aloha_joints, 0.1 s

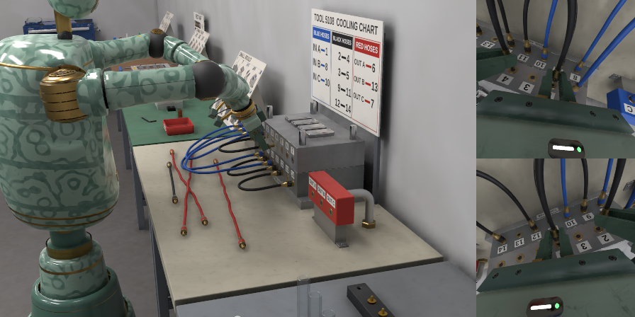R joints 100 5 -109 77 -126 66 -114, 587 42 132, 45 17 -88, 0 98 19, 14. L joints 103 35 -113 95 -122 57 -124, 589 140 132, 44 -19 -88, 1 98 -21, 14. Torso joints 355. Base. Camera 129 -1578 656, 22 92 -32, 97 -24 -4
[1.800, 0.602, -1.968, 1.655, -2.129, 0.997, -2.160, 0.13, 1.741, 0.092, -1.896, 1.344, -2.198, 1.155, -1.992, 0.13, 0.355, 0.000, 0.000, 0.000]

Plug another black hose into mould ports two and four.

[1.796, 0.599, -1.963, 1.637, -2.117, 0.985, -2.179, 0.00, 1.739, 0.089, -1.894, 1.326, -2.189, 1.151, -2.006, 0.00, 0.355, 0.000, 0.000, 0.000]
